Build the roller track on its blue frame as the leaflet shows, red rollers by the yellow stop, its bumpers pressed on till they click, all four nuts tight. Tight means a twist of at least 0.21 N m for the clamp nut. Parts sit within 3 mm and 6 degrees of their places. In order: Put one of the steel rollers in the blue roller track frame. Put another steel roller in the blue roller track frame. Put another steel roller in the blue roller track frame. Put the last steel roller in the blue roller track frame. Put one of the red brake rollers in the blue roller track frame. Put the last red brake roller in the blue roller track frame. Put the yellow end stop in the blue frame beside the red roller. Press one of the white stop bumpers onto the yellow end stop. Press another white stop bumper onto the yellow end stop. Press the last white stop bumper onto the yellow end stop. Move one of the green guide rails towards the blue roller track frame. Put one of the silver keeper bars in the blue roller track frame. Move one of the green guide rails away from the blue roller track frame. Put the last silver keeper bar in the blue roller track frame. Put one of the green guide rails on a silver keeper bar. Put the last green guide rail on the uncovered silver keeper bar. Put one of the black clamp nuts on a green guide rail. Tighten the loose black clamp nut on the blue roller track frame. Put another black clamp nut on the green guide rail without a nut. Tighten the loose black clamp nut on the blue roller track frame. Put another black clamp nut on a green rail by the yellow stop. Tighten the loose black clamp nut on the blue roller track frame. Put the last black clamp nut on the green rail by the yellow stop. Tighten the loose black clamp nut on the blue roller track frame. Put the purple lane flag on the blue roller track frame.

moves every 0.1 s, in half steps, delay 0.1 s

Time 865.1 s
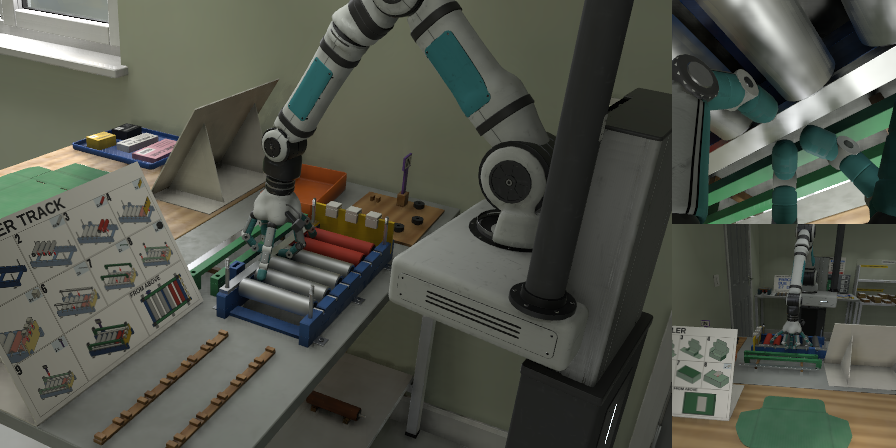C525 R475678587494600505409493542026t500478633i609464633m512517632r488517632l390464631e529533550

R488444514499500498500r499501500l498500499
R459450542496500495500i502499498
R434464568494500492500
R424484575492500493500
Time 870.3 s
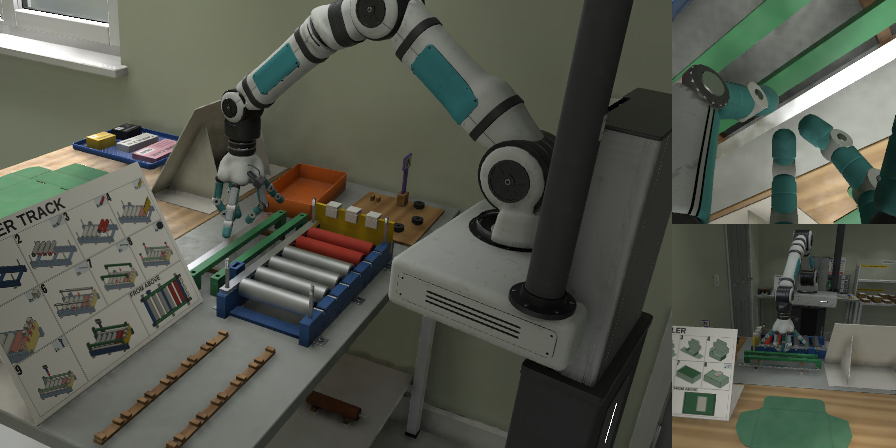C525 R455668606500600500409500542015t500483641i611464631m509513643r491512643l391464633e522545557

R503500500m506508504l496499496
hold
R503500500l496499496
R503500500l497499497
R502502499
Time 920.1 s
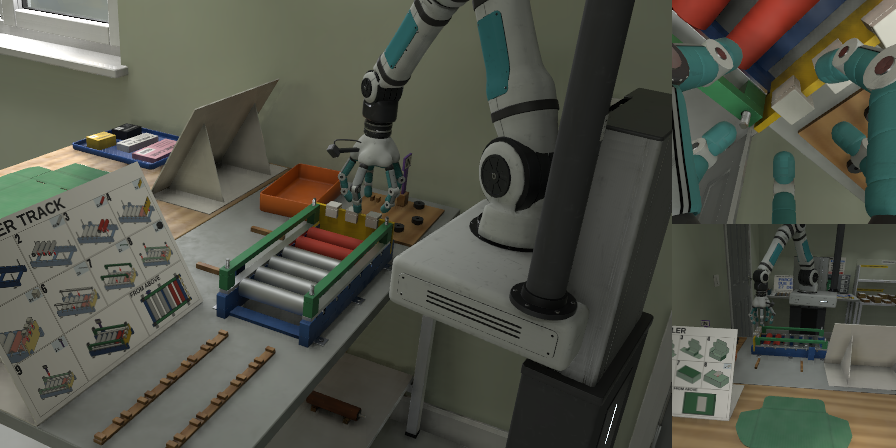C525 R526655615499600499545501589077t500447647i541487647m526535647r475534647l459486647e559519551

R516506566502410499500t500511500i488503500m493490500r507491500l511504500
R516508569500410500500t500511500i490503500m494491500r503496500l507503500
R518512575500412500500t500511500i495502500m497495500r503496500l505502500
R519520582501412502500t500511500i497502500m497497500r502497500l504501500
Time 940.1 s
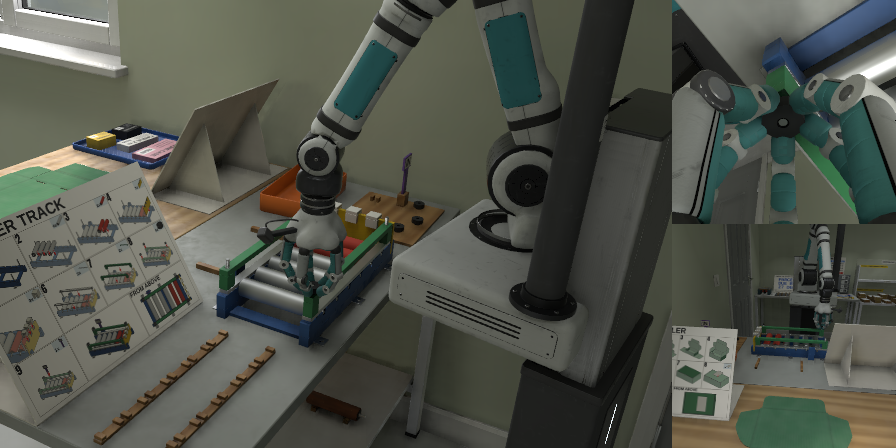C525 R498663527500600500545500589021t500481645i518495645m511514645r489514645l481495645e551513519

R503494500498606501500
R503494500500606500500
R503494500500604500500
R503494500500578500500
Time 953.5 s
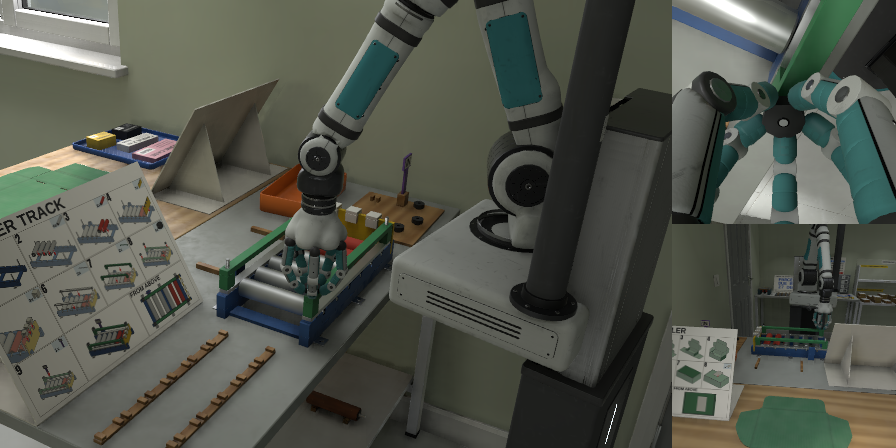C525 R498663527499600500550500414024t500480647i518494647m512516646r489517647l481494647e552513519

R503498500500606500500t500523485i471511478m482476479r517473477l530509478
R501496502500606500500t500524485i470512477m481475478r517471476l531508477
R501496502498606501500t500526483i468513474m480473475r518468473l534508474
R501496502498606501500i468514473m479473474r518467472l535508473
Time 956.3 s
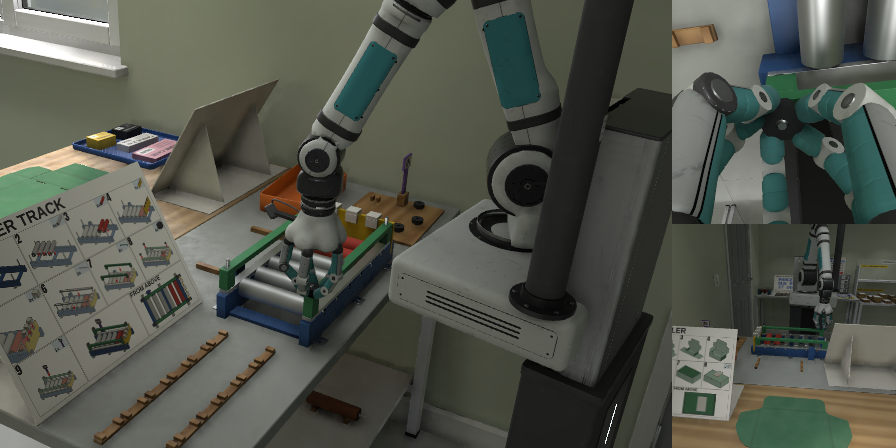C525 R498663527500600500600500507023t500482646i517503644m502519644r482509645l486486645e551514519

Ri468499477m495466477r527477474l526527474
Rt500524484i468501478m494467478r526477476
Rt500512493i484501491m495483491r513488490l515510490
R503494500500498500500t500500499i499502500m498500500r498498500l501498500
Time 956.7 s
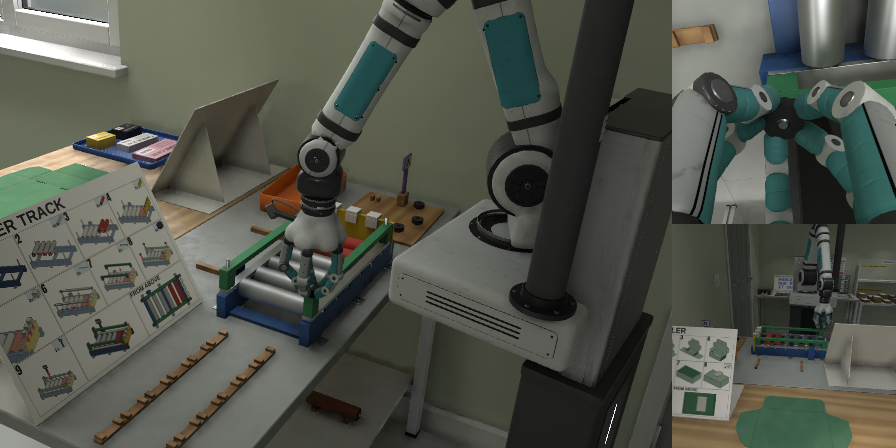C525 R498663527500600500600500506022t500482646i518500645m505519644r484511645l485488645e551513519

R503494500500494500500t500499500i499502499m498501500r497498500l500498500
R503494500500490500500i499502499r498499500
R503498500500482500500t500500499i500501499m500500499r499499499l500500499
R503498500500472500500t500500499i500500499m501501499r499500499l499500499
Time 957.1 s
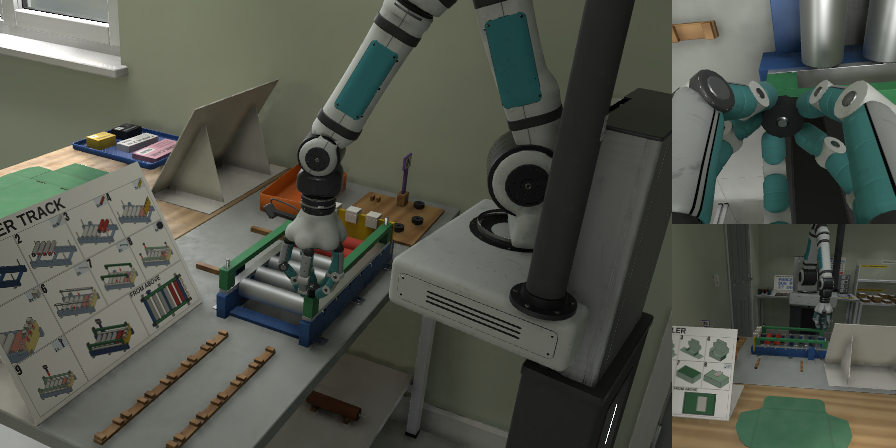C525 R498663527500600500599500512027t500479647i520501646m504521645r481511646l483485646e551513519

R503498500500448500500t500496499i504497499m505503499r498505499l495500499
R503498500500418500500t500494500i506494499m508504500r500508500l493502500
R503500500500400500500t500494501i507493501m509501502r502508501l492503501
R503500500500394500500t500498501i504493501m507499502r503506501l495505501
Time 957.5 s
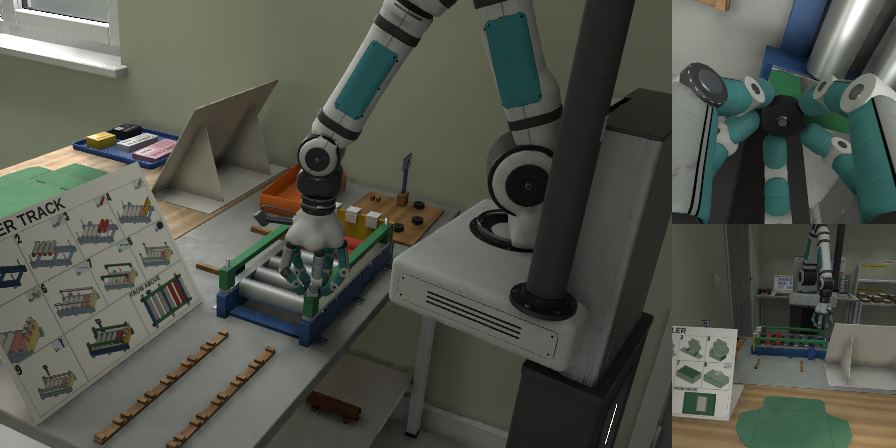C525 R498663527500600500583500556035t500474646i523498645m509524645r481516645l479486645e551513519

R503498500500392500500i501495502
R503498500500392500500m502498501r502502501l499503501
R501498502500392500500
R501498502500392500500r501501500
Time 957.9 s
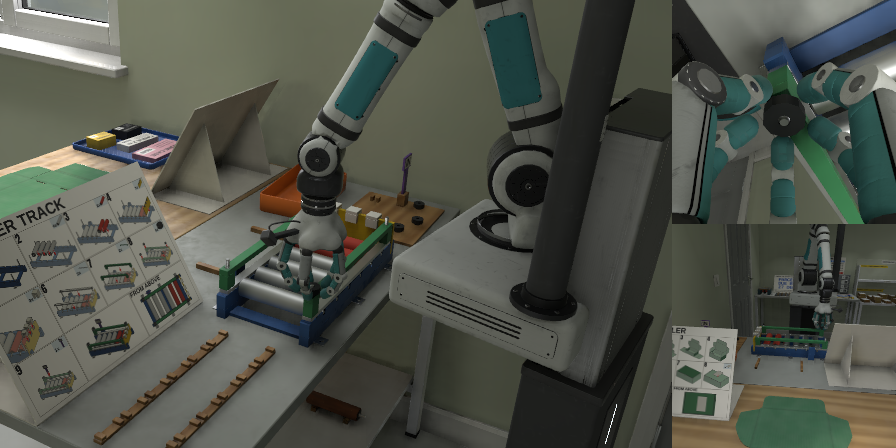C525 R498663527500600500518500598037t500473647i526492647m515522647r484521647l475491646e551513519

R501498502500392500500l500501500
R503498500500392500500
R503498500500392500500
R503498500500392500500
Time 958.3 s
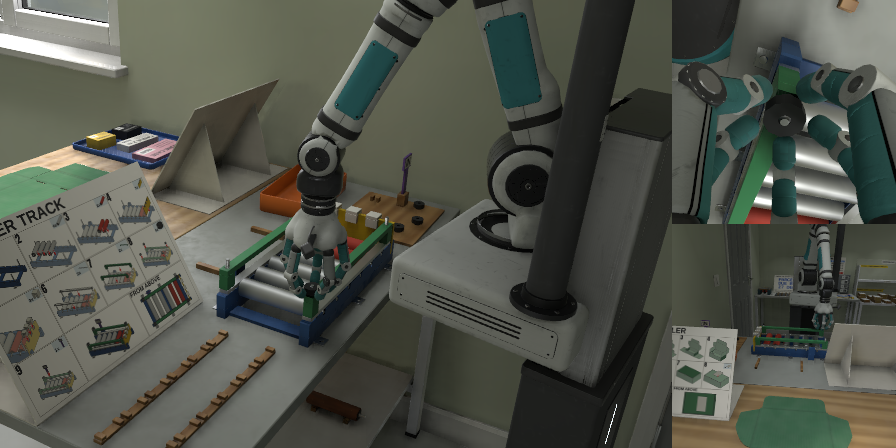C525 R498663527500600500442500581037t500473647i526492647m515521647r485521646l474492647e551513519

R501500502500390500500
R501500502500390500500
R503498500500392500500
R503498500500392500500
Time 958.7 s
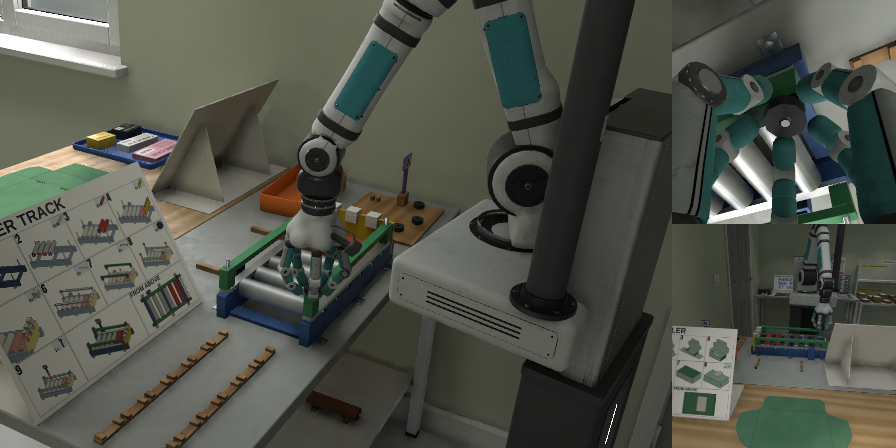C525 R498663527500600500401500514037t500473647i526492647m515521647r485521646l474492647e551513519

R502498499500392500500
R500498500500392500500
R501498502500392500500
R504498502501392502500
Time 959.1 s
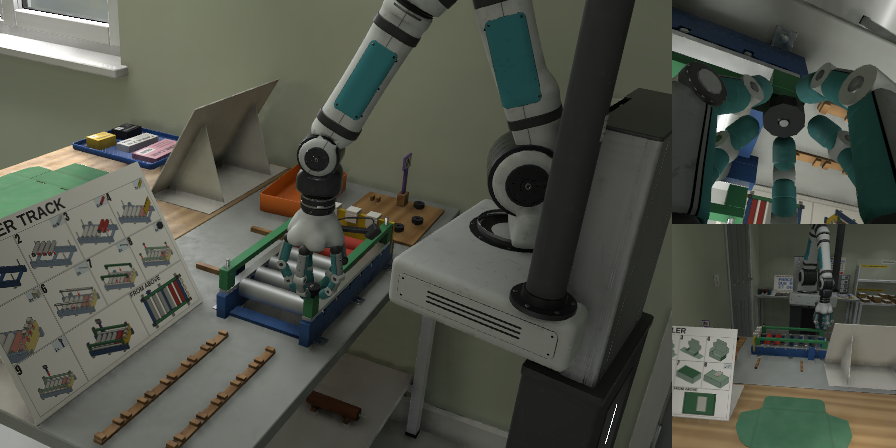C525 R498663527500600500421500439037t500473647i526492647m515521647r485521646l474492647e551513519

R503498500501392502500
R503498500500394500500
R501500502500396500500
R501500502500396500500
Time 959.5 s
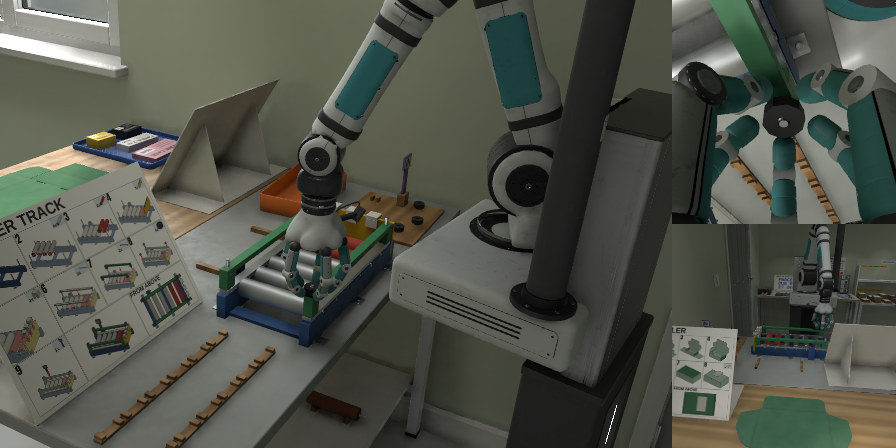C525 R498663527500600500488500401037t500473647i526492647m515521647r485521646l474492647e551513519

R503498500500396500500
R503498500501398502500
R503498500501398502500
R503498500500396500500
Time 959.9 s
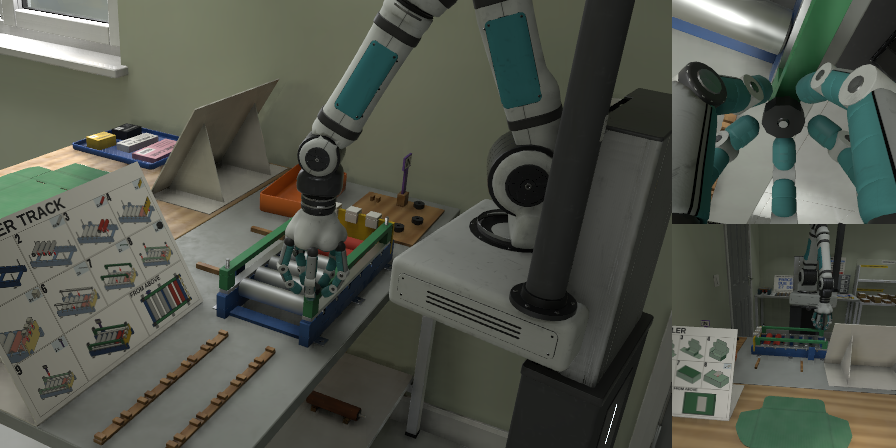C525 R498663527500600500560500420037t500473647i526492647m515521647r485521646l474492647e551513519

R501498502500406500500
R501498502500444500500
hold
R503500500500498500500
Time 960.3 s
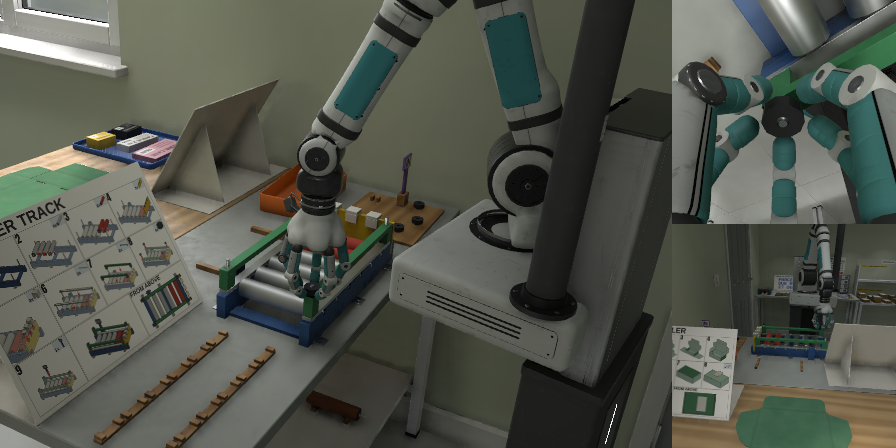C525 R498663527500600500593500463037t500473647i526492647m515521647r485521646l474492647e551513519

hold
Rt500502500i498501500m499498500r501499500l502501500
Rt500505500i495502500m497495500r503496500l505501500
R503498500500504500500t500505500
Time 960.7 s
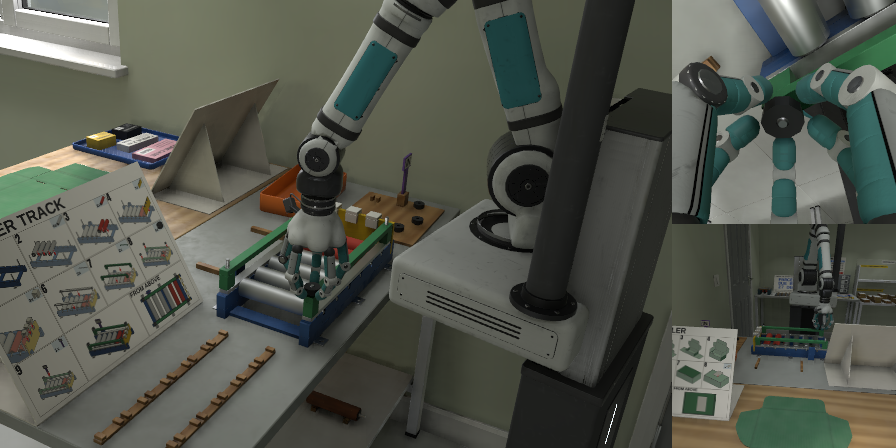C525 R498663527500600500593500463035t500474647i525492647m515521647r485521646l475492647e551513519

R501498502500508500500t500505500i494501500m497495500r503496500l505501500
R501498502500520500500i494501500m497496500r503496500l505502500
R503498500500556500500t500501500i497501500m499498500r500499500l503501500
R503498500501590502500t500513493i483506490m488485489r510484490l517506490
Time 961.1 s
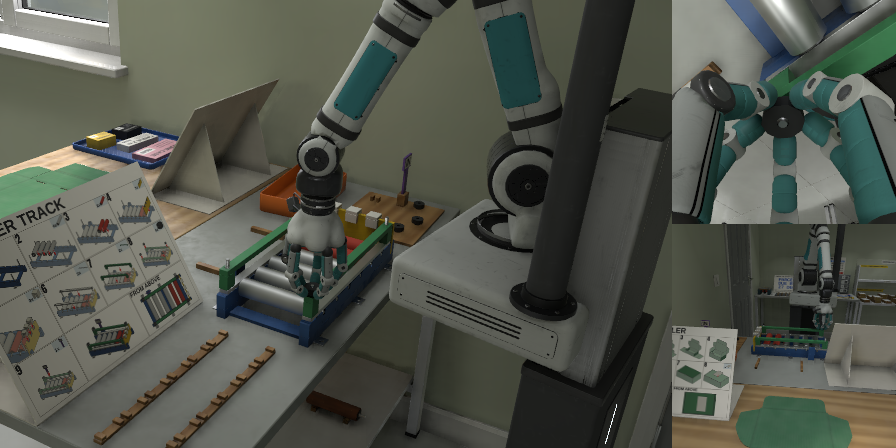C525 R498663527500600500590500456027t500479647i520493647m512517648r488518647l479493647e551513519

R503500500500604500500t500523485i470511477m480474476r518473477l531509477
R500498500498606501500t500526483i467512473m478471472r520470473l535510473
R500496500498606501500t500525483i468512473m479472472r519470473l535510472
R501496502500608500500t500528481i465513469m477469468r520467469l538511468
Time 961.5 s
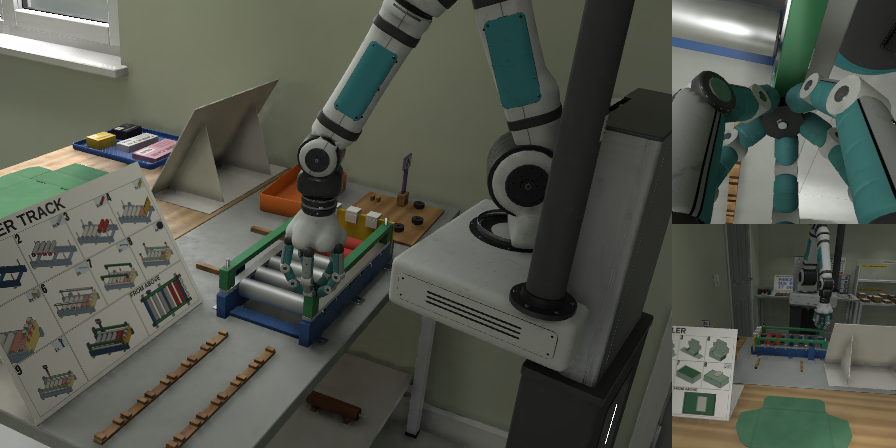C525 R498663527500600500530500405022t500481646i517493646m511514646r490517645l481495646e551514519

R501496502500608500500t500528480i465514469m476469467r520466468l539510467
R501496502500606500500m476468467
R501494502500606500500
R500494503500608500500
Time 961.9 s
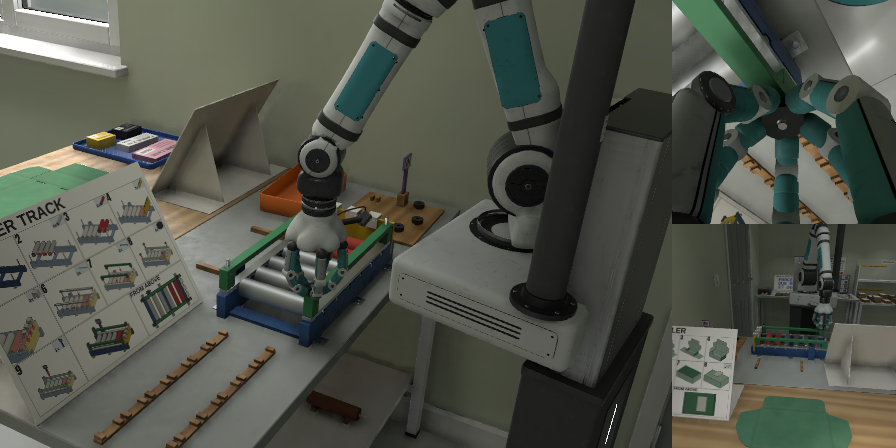C525 R498663527500600500453500412021t500482645i516493645m510515646r490517645l481495646e551514519

R500494503500608500500
R500494503500608500500
R502494503500606500500i466515469r519465468
R502494503500606500500
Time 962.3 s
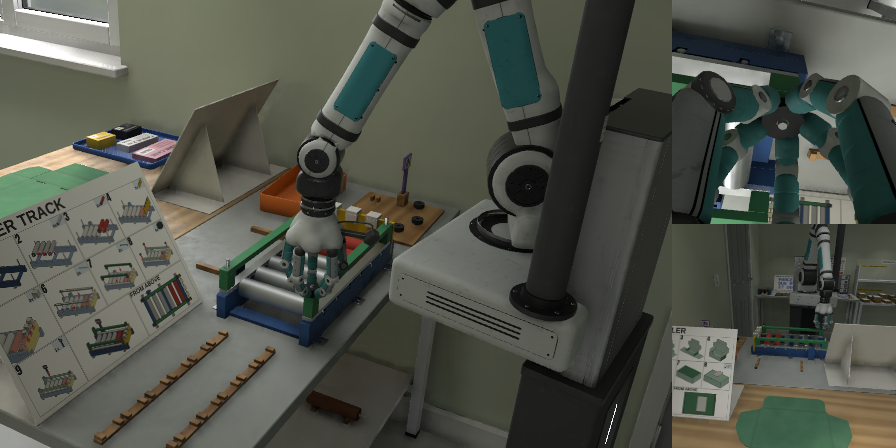C525 R498663527500600500407500463021t500482645i516493645m511514646r491517645l481495646e551514519

R502494503500608500500
R502494503500608500500r518464467l539509466
R502494503500608500500
R504494505500608500500
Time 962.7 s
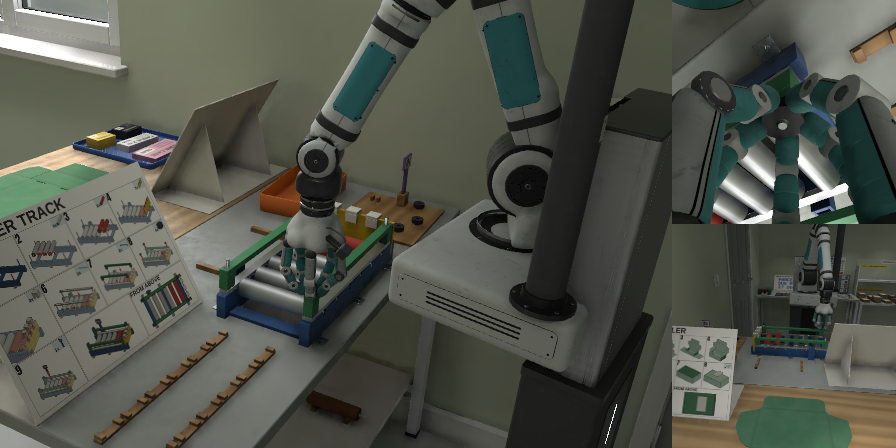C525 R498663527500600500413500549021t500481645i516493645m511514646r491517645l481495646e551514519

R505494503500608500500i466517469m475469467r517464468l539508467
R504494502500608500500
R504494502500608500500i467521468m472472467r513462468l540503467
R504494502501608502500i468523468r510461468l540500467
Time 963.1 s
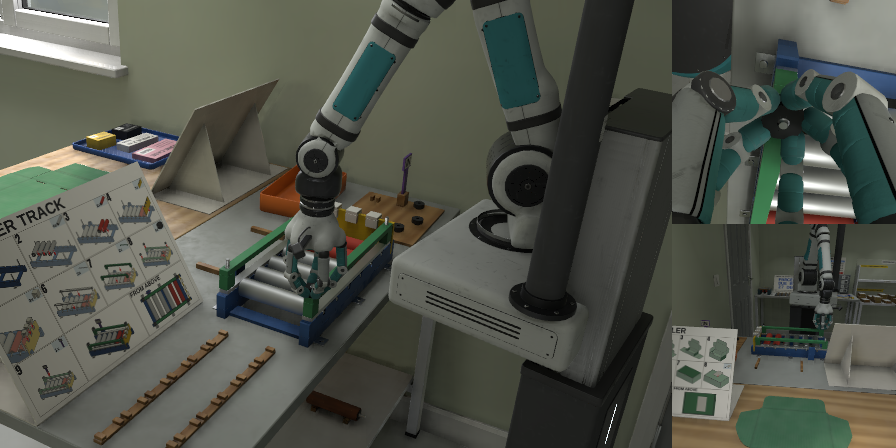C525 R498663527500600500473500596021t500481645i515489645m515510645r496519644l481499645e550514519

R503494500501610502500i469526468m469475467l541497467
R501494502500610500500i469528468m467476467r507460468l541495467
R500492503500610500500t501528480i470530468m465478467r507460468l540491468
R500492503500612500500t501528480i471532468m463480468l539487469
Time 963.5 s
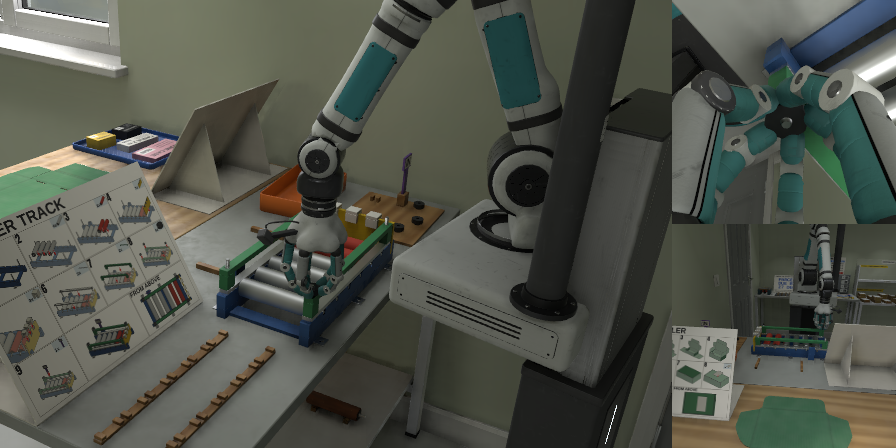C525 R498663527500600500549500587022t500481645i514485645m519507645r496517644l483502644e550514519

R500492503501610502500t501528480i471534468m461480467r507460469l540485469
R499492506501578502500t501528480i472536467m460482467r507460468l540482469
R502492503500536500500t501528480i474537468m460485468r505459468l541474468
Rt501528479i475533469m462490472l543470467
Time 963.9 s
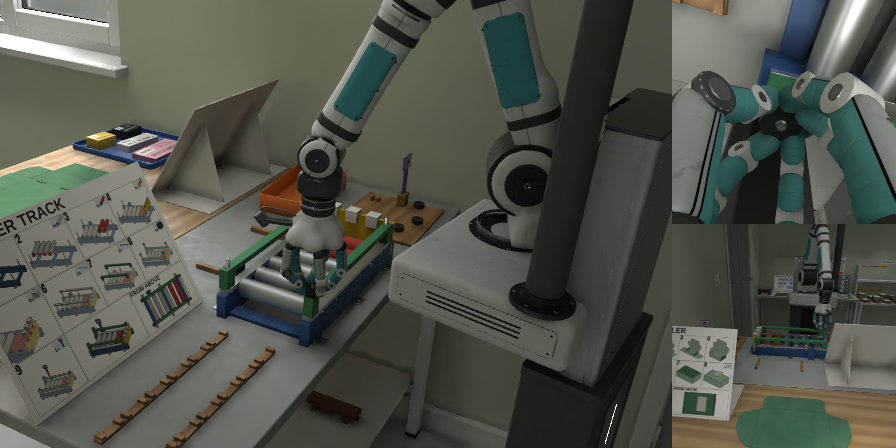C525 R498664528499600500590501543019t500482645i513489644m516502643r496518644l481509643e551514519

Rt501528480i475533470m461492473r505458469
Rt501525483i474528472m465490474r508461470l542474469
Rt500511494i486513490m483494491r502481491l525491487
R504492499500502500500t500499500i500500501m500499500r500499500l500500501
Ri501500500m500501500r499500500l499500500
Rr499500500
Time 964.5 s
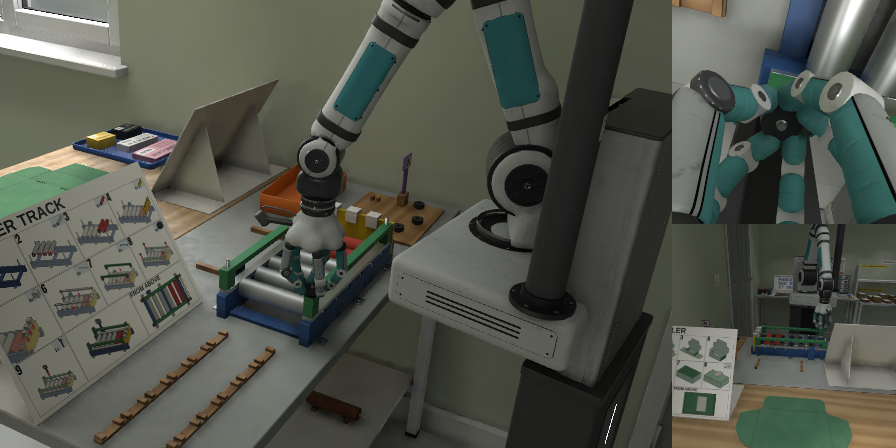C525 R498664528500600500591500542021t500481645i513488644m517502643r496518644l481509643e551514519

R504496499500502500500t500500499i500502499m499502499r498500500l500499499
R504496499t500499499i501501499m499502499r498500499l498498499
R504486499t500494500i507501500m501508500r494503500l494494501
R503474500t500492501i510502500m502515502r491504501l493488502
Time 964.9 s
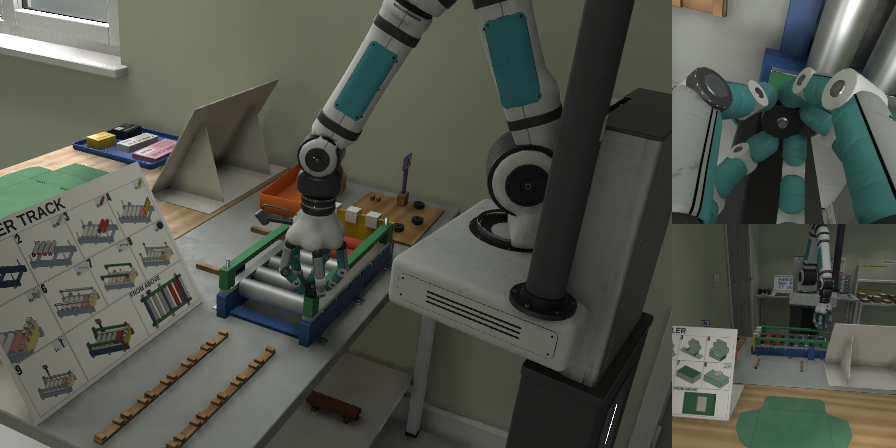C525 R498663527499600500591500541025t500479646i515487645m519504643r495521645l479509643e551513519

R507460509500496500500t500494501i510504501m502516502r490503502l495488503
R513450526500494500500t500498501i506503502m497512503r494500502l498490503
R527458557500488500500r497499501l500493501
R542476592500480500500l501496501
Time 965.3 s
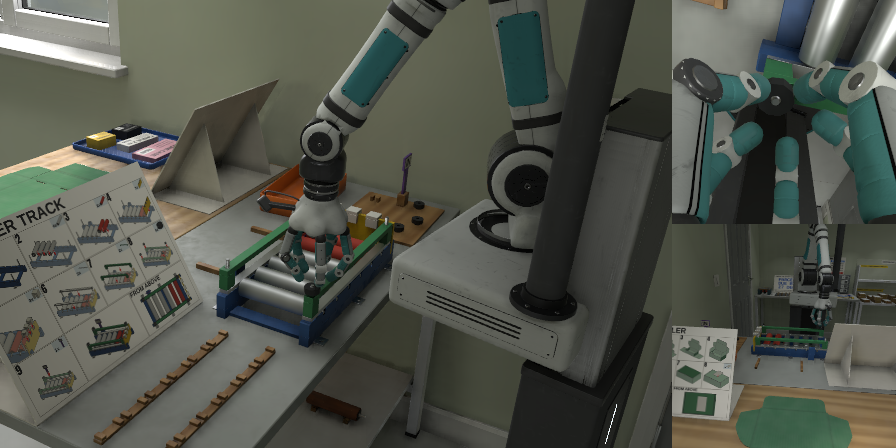C525 R499657529499600500591500542039t500472646i525490645m521518645r486524646l473497645e560511518

R549490614502472499500
R553498622502464499500l500499500
R552500624502456499500
R554500623502448499500
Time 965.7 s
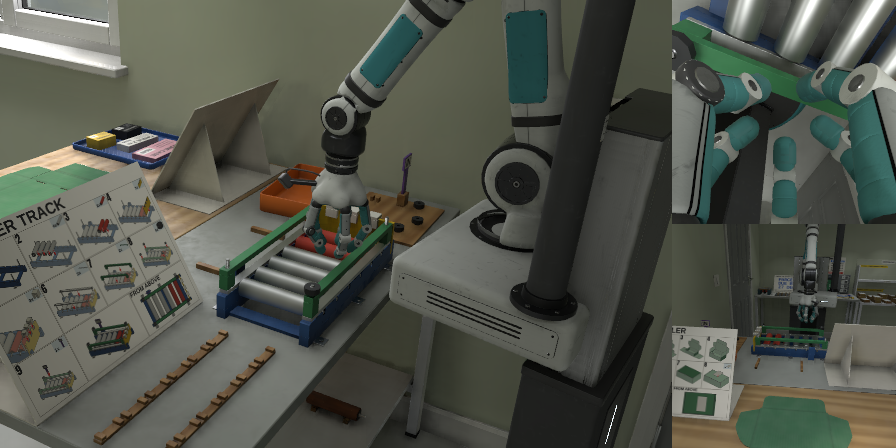C525 R508652552499600499580501560040t500472647i526491647m517522647r484523646l474492647e565510522

R553500619502440499500
R550500616502436499500
R549500614503432498500
R548500610504430499500
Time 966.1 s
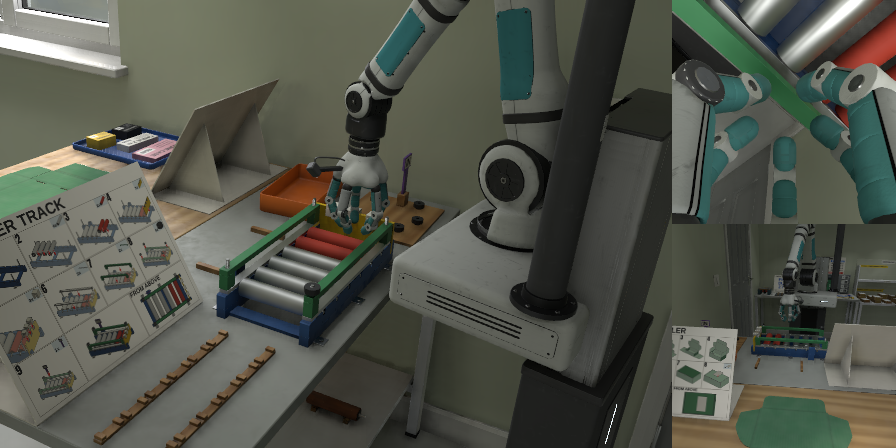C525 R517652574499600499554502584040t500472647i526491647m517522647r484523646l474492646e564512530

R548502610503428500500
R549506614502424499500
R552510617502424499500
R551514620502428499500
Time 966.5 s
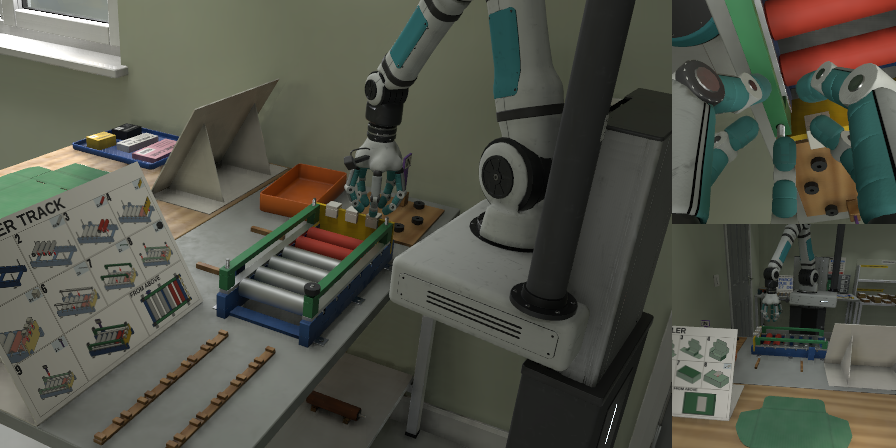C525 R528652601499600499498501600040t500472647i526491647m517522647r484523646l474492646e563515542

R551520620502432499500
R551530620502440499500
R550544616502448499500
R547560608504458499500
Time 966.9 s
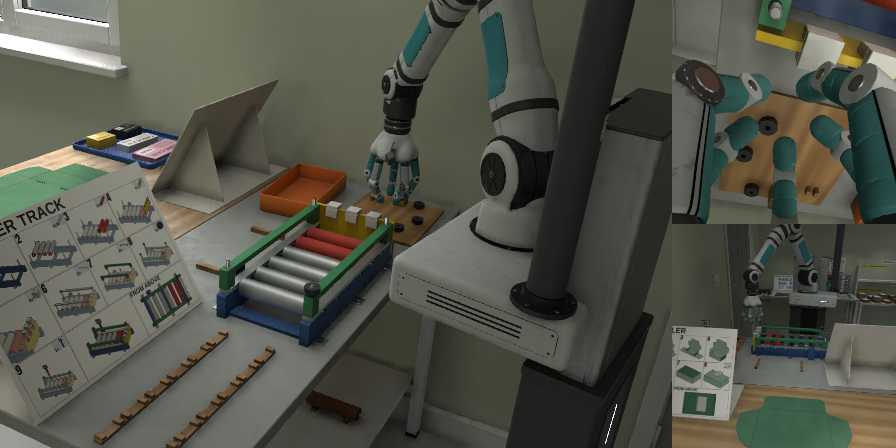C525 R537656624500600499455501589040t500472647i526491647m517522647r484523646l474492646e563523559

R540574593503466500500
R528582565502474499500
R517580538502482499500
R508560517503488500500
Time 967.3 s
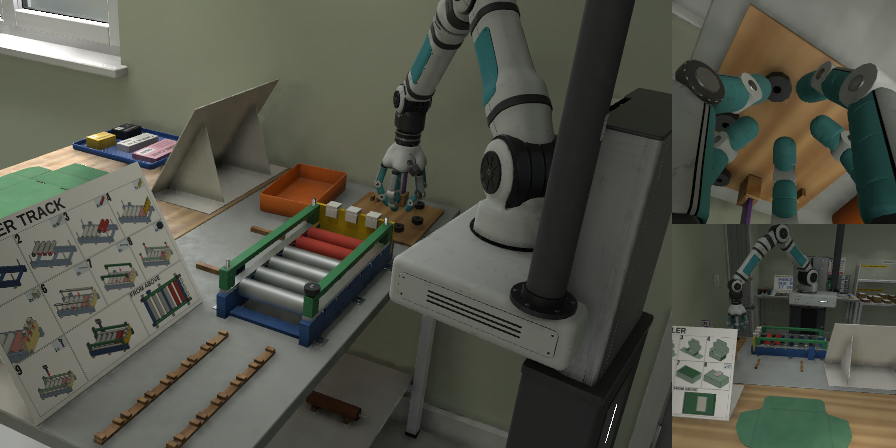C525 R546669645500600499432501573040t500472647i526491647m517522647r484523646l474492646e564537577

R504536505503494500500
R502516499
hold
hold
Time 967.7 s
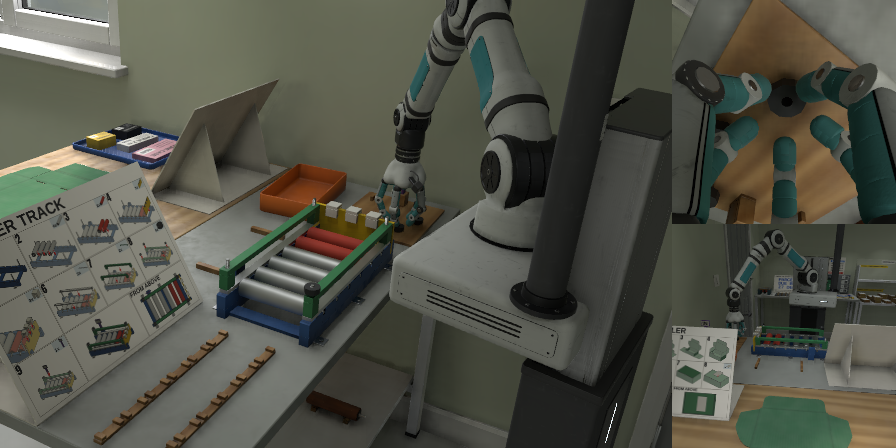C525 R547680649500600499426500568040t500472647i526491647m517522647r484523646l474492646e563543582

hold
hold
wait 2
R499496496
hold
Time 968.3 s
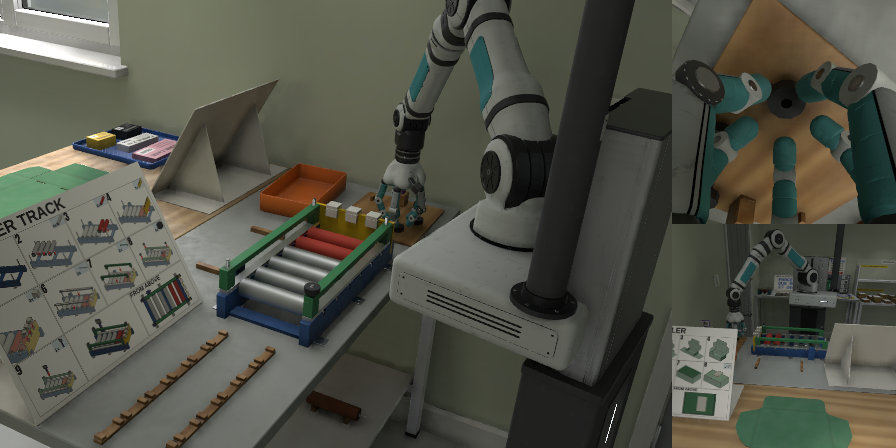C525 R547681649500600500426500568040t500472647i526491647m517522647r484523646l474492646e563543582

hold
hold
R500508497
R500518497
R499524498
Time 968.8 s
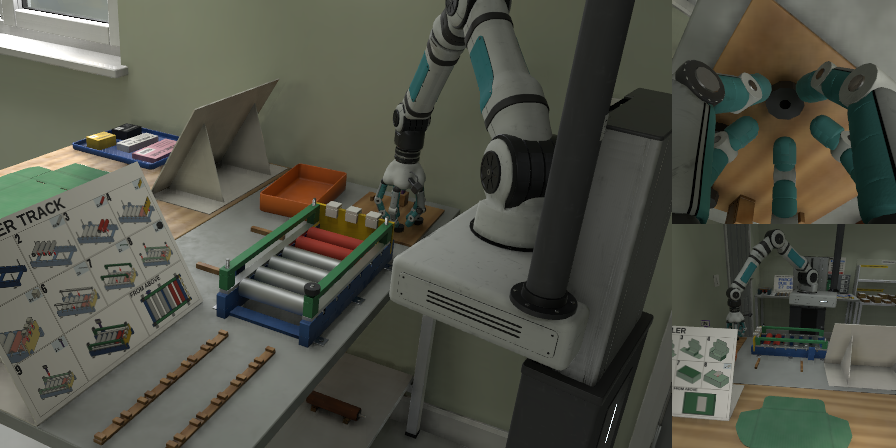C525 R547681649500600500426500568040t500472647i526491647m517522647r484523646l474492646e563543582

R499520498
R500512497
hold
hold
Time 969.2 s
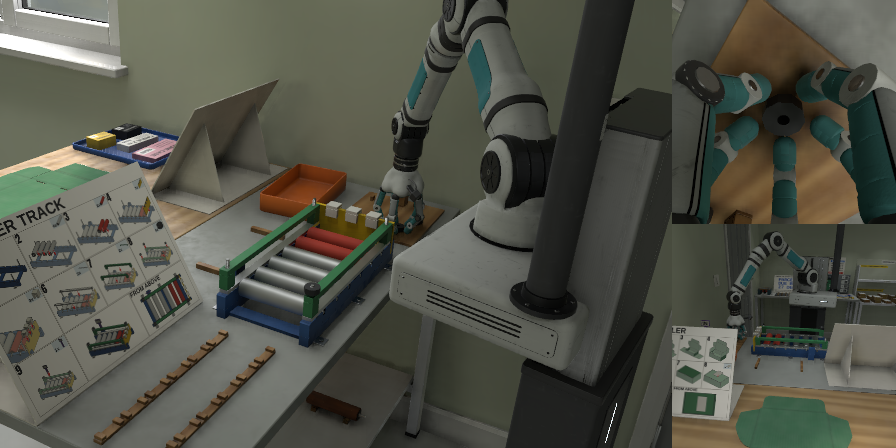C525 R547686649500600500426500568040t500472647i526491647m517522647r484523646l474492646e562545584

hold
R502498499500498500500t500504500i496502500m498497500r501497500l503501500
Rt500507500i493503500m496495500r503494500l506502500
Rt500510500i495502500m494492500r505492500l509503500
R500496497500502500500t500505500i494502500m497496500r503496500l505501500
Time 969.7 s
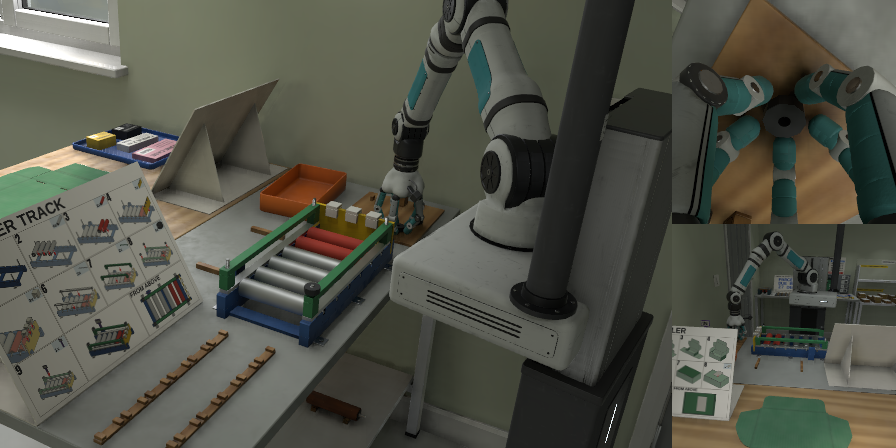C525 R547686649500600500426500567034t500475647i523492647m515520647r485521647l476493647e562546584

Rt500505500i495502500m496496500r503496500l505501500
Rt500506496i491503495m494492494r505493495l509503495
R502486499t500517490i477507485m485479484r515480485l524508485
R502470499500498500500t500524483i468510475m480472474r520473475l533511475
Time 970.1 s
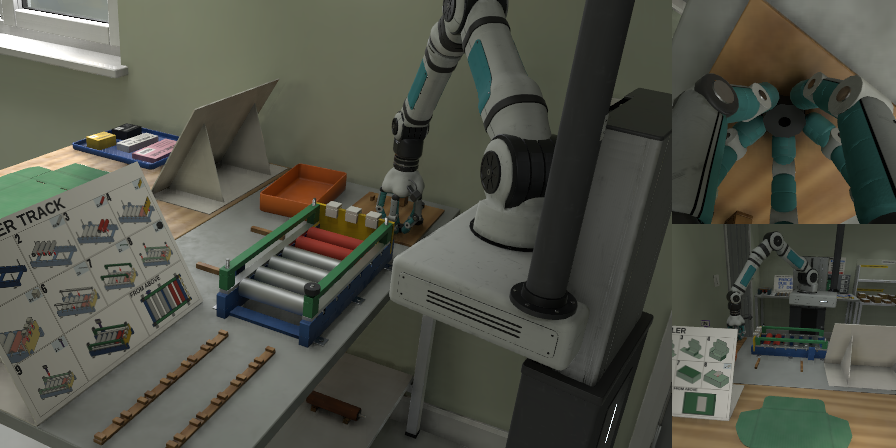C525 R547686649500600500426500568025t500481647i519494648m512517648r488517647l480494647e562545584

R499450496500494500500t500523485i470509478m480474477r519475478l531510477
R494436492500488500500t500524484i467510475m478472474r520472475l533512474
R480420478500478500500t500526482i465510472m477470471r522470471l535513471
R467414462500470500500t500527481i464510470m476469469r523469470l535514470
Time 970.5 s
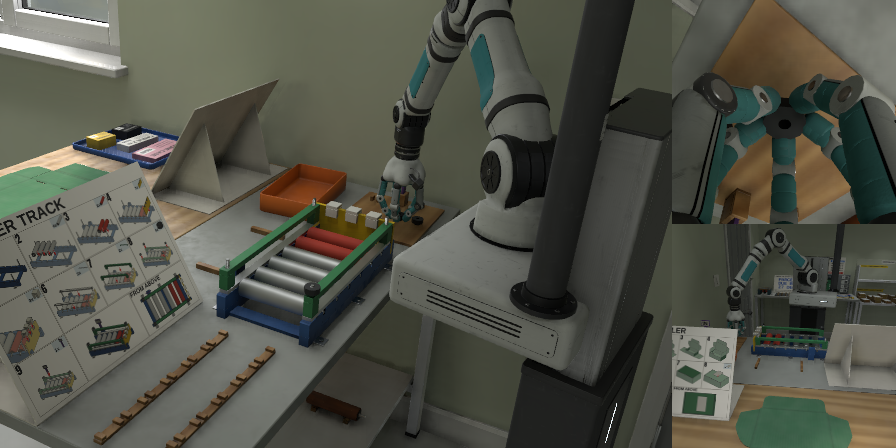C525 R546676648500600500423500564022t500482645i518495646m512515646r489515646l482493646e563540580

R454420445500462500500
R442434433500454500500
R433450425500446500500
R431462422500438500500t500527481i463509470m475469468r523469469l535515469
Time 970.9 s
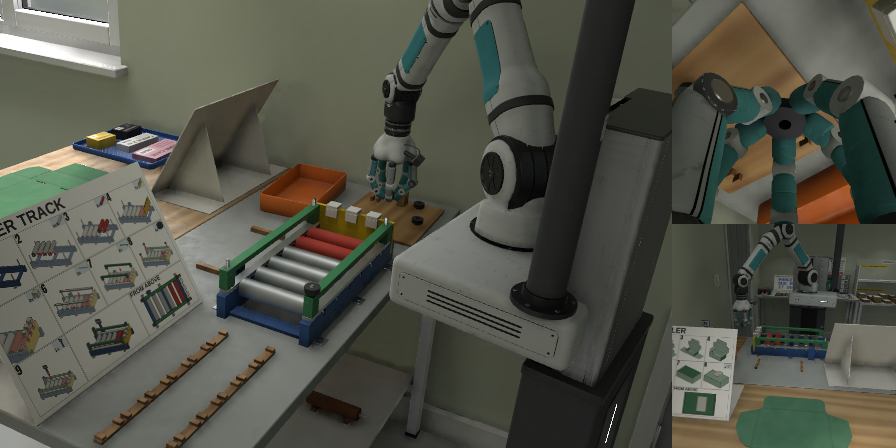C525 R537660637500600500409500541021t500483645i518495645m512515646r489516646l482494645e561528567

R430472420498426501500
R431478419498418501500
R434482422498414501500i463510469r523468468
R437486427500412500500
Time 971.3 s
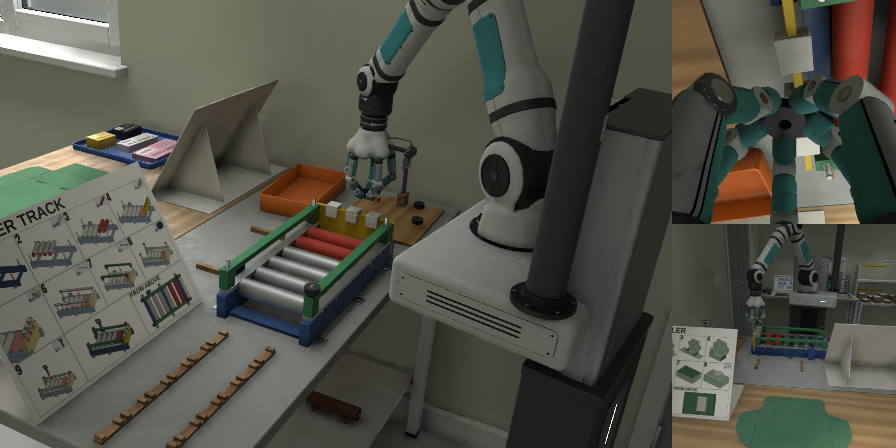C525 R522654620500600501401500488021t500483645i518495645m513515646r489516646l482494645e557521555

R440492430500412500500
R442494433498412501500
R444496435497412500500
R444496435498412501500i463509469m474470467l535515469
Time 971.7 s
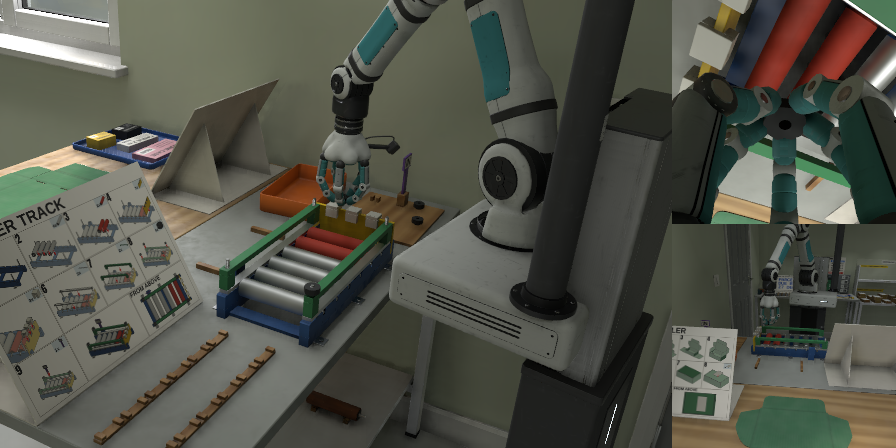C525 R509652605500600501428500430021t500483645i518495645m513515646r489516646l482494645e554519547

R442498433498412501500
R442498433500412500500
R438498431500412500500
R435498427498412501500
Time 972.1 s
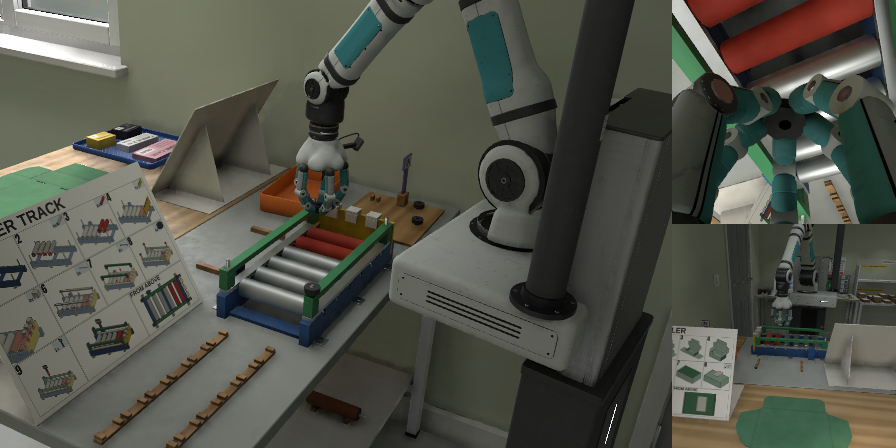C525 R498652592500600500478500402021t500483645i518495645m513515646r489516646l482494645e550518541

R431498422498416501500m473470467r523467467l535516468
R431498419498420501500
R430498418498430501500
R428498419498440501500
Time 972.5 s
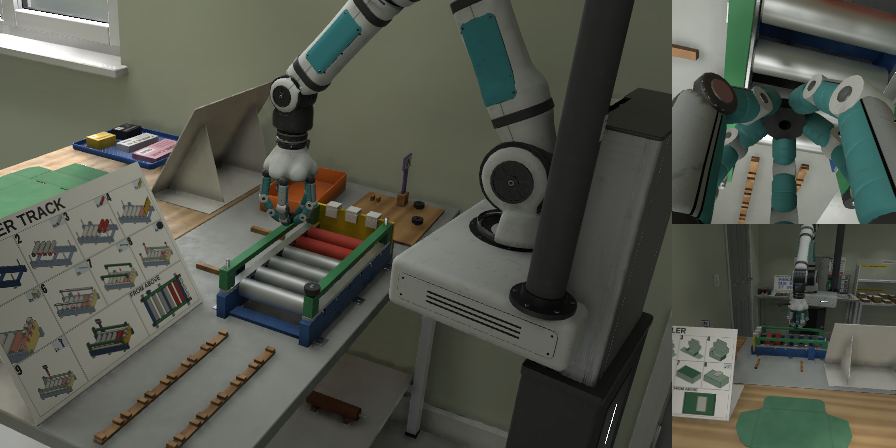C525 R483652576501600501541500409021t500483645i518495645m512515646r489516646l482494645e544519535

R428500419498448501500
R430500420498456501500
R436506426498466501500
R445514436498474501500
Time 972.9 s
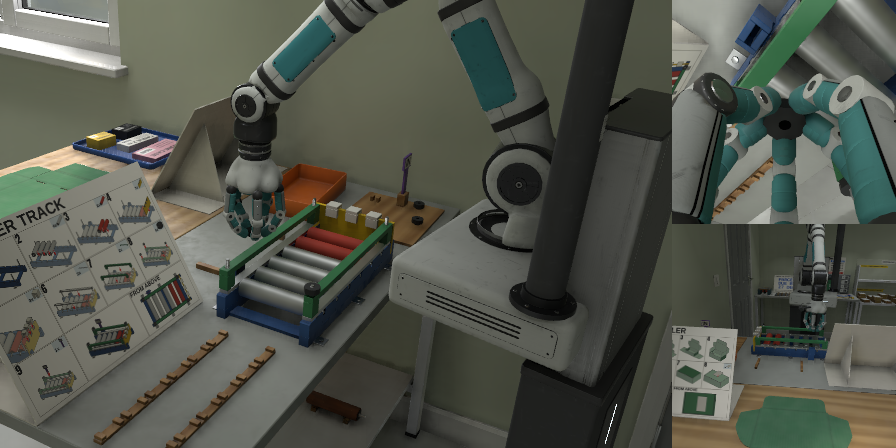C525 R466652556501600501578500438021t500483645i518495645m512515646r489516646l482494645e537521530

R465520459498482501500m473470467l535517468
R482522481498490501500
R496512495
hold
